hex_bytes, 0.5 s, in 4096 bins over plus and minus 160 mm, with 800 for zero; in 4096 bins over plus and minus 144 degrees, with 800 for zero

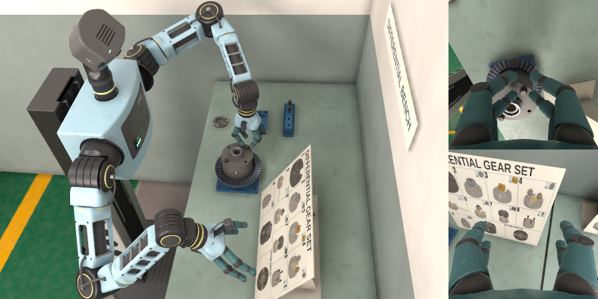R -35 963 506, 71 70 9, 12 0 -99, 112, tips 18 -66 131, 19 65 131, -19 65 132, -19 -66 131. L -5 1078 987, 0 100 0, 93 0 -36, 19, tips 18 18 131, 19 -17 131, -19 -18 131, -19 18 131. Base. Camera 1223, -6 75 66, 100 8 0

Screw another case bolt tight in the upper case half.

80080080080080080001380080080080080080080080080080080080079372F8147FD8024BDEAC8007C180080084980580083A8018007BD7FF800800800
